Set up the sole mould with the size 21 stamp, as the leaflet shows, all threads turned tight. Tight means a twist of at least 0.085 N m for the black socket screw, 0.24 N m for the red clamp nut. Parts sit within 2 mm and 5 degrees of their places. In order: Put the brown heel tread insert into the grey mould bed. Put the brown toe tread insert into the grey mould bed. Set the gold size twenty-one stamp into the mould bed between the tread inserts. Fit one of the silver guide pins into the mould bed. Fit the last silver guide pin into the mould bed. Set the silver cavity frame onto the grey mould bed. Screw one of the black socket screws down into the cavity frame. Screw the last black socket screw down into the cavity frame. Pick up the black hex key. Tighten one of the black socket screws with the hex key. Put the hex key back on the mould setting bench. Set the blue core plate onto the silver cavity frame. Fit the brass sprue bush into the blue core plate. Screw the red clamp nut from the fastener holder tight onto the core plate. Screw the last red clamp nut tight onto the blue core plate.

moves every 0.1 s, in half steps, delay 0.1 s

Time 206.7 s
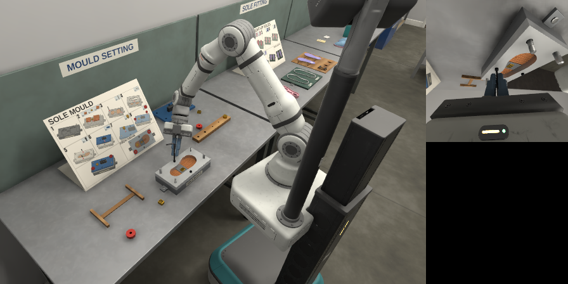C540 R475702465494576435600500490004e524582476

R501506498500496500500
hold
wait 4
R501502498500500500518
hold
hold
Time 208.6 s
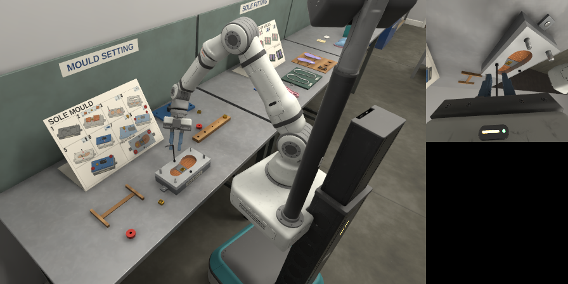C540 R475694468494577437600502492022e529577475

R497440497513508500500
R495440496517514494500
R494438493523522485500
R491446490527532478500
R490460488529540473500
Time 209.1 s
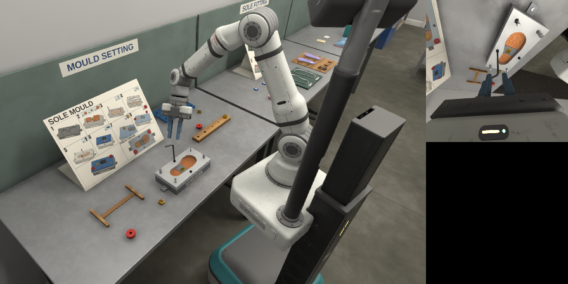C540 R473679467492588453597496476022e541566463

R490476486530546471500
R490488488529552473500
R490498486530554477500
R488506487531556480500
R488514487529556485500
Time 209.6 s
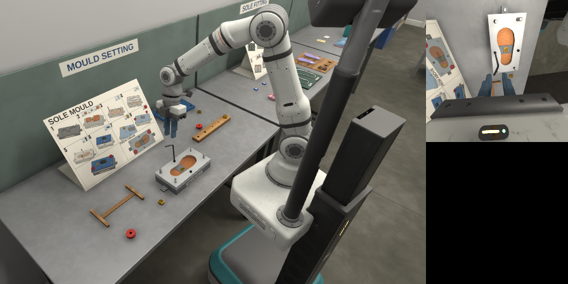C540 R470676464498598482573489433022e543563453

R490518488527556491500
R493518489522548493500
R493514491514534497500
R495508496509518499500
R498504499504508500500
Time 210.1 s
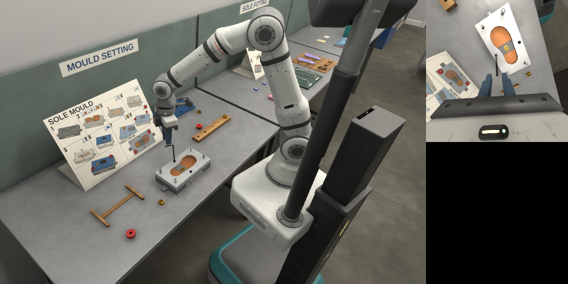C540 R468680461500600500544500410022e541564449

hold
R500500500
hold
hold
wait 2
R503508499501500496500
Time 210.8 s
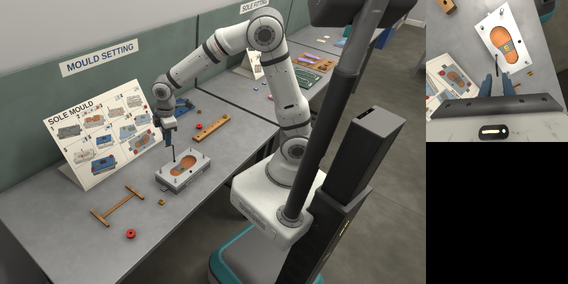C540 R468680461500600500543500410022e540564449

R504518500503500492500
R502524501505500493500
R502522501
R503518499501500498500
R502516501
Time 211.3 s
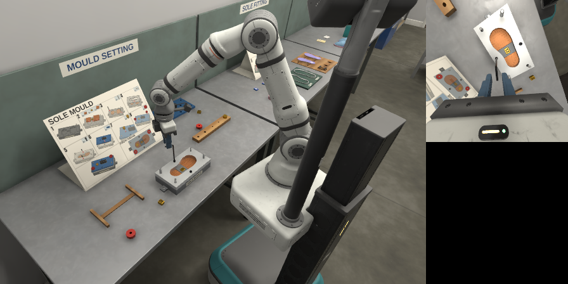C540 R469685461504600503543500410022e536566449

hold
hold
R500498500500500500478
R500500500
hold
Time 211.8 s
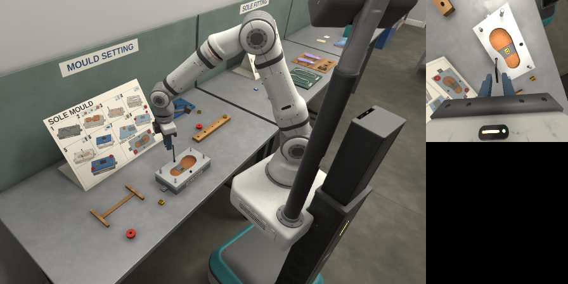C540 R469686461505600502543500410013e535567449

hold
hold
hold
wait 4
R504498501498500506505
R507498505497502509500
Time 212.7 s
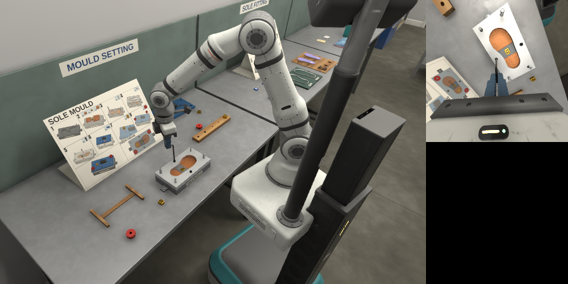C540 R469686461503600502543500410004e536566449

R506498507495514507500
R500500504497524501500
R498500506500530500500
R498500506500534500500
R500500506500534500500
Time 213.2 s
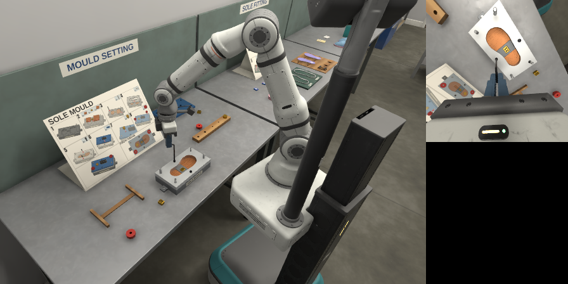C540 R469686463500600500524500403004e538566450

R500500506500534500500
R500500506500534500500
R500500506500534500500
R500500506500530500500
R500500504502524501505
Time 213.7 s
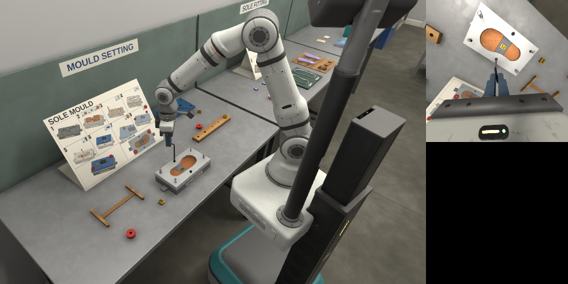C540 R469686464500600499495499400006e538566451

hold
R499500502501506498500
hold
R499500502500502500500
hold
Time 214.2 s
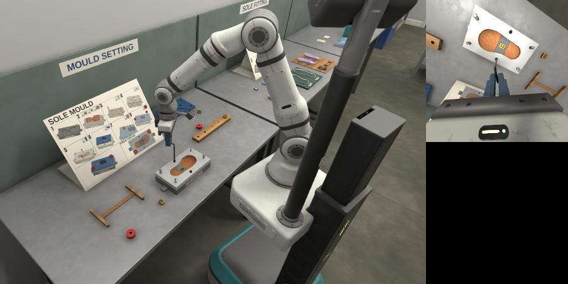C540 R469686465500600500490500401006e537566451

hold
hold
hold
R501500498500494500500
R501500498500486500500
R501500496500478500500
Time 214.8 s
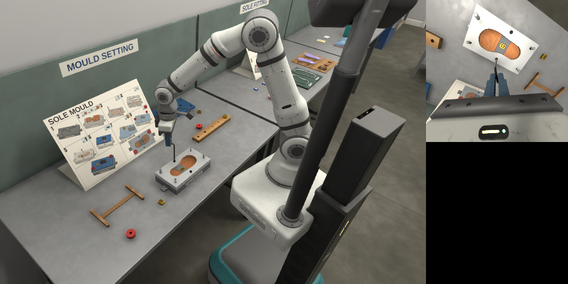C540 R469686464500600500495500400005e538566451

R502500494500474500500
R500500494500476500505
R500498496500480500500
R501492498500488500500
R501482498
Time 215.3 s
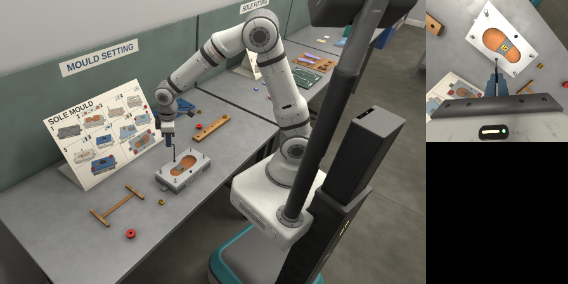C540 R469685463500600500514500401004e538566450

R510474491500496500500
R520472480500494500500
R541476464500488500500
R554484452500482500500
R559494445500478500500
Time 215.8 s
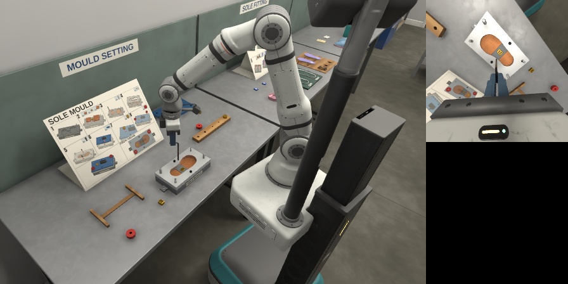C540 R477680456500600500523500403004e548561446

R556504448498478499500
R539512463498484499500
R522514480
R507510492500498500500
hold
